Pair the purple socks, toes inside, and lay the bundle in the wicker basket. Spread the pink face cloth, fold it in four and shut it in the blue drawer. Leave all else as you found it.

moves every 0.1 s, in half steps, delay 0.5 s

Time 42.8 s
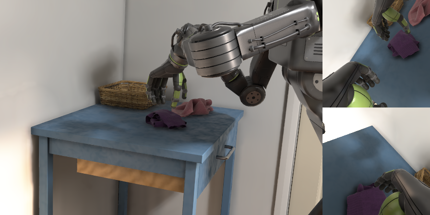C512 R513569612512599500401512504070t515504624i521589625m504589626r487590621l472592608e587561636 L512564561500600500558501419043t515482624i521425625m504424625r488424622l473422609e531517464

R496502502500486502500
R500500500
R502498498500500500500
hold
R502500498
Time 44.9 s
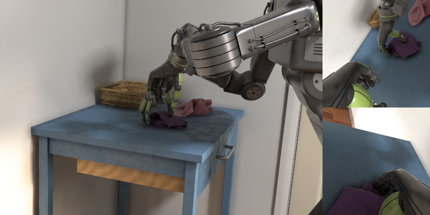C512 R506590615513599506411514456066t515505624i521587625m504586626r487586621l473589609e590559641 L512564561500600500558501419043t515482624i521425625m504424625r488424622l473422609e531517464

R504498500t500505500i500495500m500494500r500495500
R506498501t500505500i500495500m500494500r500495500l500497500
Rt501500500i500495500m500494500r500495500l500496500
R504500502t500499500i500495500m500494500r500495500
R504500502i500495500m500494500r500495500l500496500
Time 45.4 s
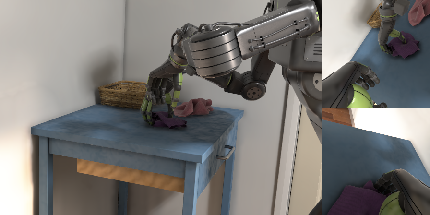C512 R507590615513599506411514456055t515510624i521579625m504579626r487579621l472582610e591559642 L512564561500600500558501419043t515482624i521425625m504424625r488424622l473422609e531517464

Ri500495500m500494499r500495500l500496500
R506500499i500495500m500494499r500495500l500496500
R506500501i500495500m500494500r500495500l500496500
R506498501i500495500m500495500r500495500l500495500
Ri500494500m500495500r500495500l500495500
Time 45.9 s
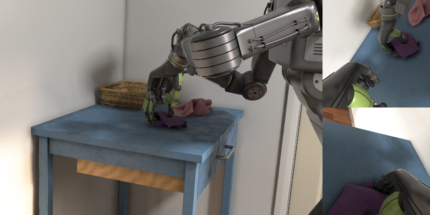C512 R508590616513599506411514456044t515511624i521571625m504569626r487571621l472576609e592559642 L512564561500600500558500419043t515482624i521425625m504424625r488424622l473422609e531517464

R504500500i500494500m500495500r500495500l500495500
R504500502i500494500m500495500r500495500l500494500
R506500501i500494500m500495500r500495500l500494500
Ri500494500m500494500r500495500l500494500
R504500500i500493499m500494499r500495500l500494500
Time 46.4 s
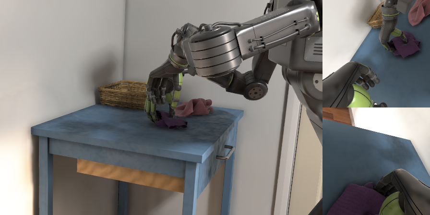C512 R509590616513599506411514456036t515511624i521564626m504561625r487563621l472570610e592559642 L512564561500600500558501419043t515482624i521425625m504424625r488424622l473422609e531517464

R504500502i500493499m500494499r500495500l500494500
R506500501i500494499m500494500r500495500l501494500
Ri500495499m500496500r500495500l501494500
R504498500t501513499i500497499m500499499r500495500l500493499
Rt502529496i499491496m501496497
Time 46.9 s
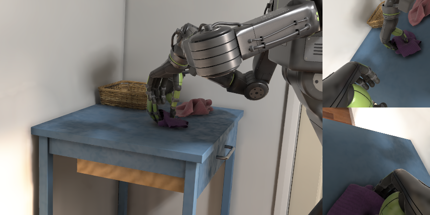C512 R509590616513599506411514456029t515511624i521555626m504553626r487556622l472561610e593559643 L512564561500600500558501419043t515482624i521425625m504424625r488424622l473422609e531517464

Rt500513500i500499500m500499500
Rt500511499i500499500m500498500
Rt502526493i499489495m500493497
Rt501517497i500495498m500496498
Rt502533490i498487494m501492496
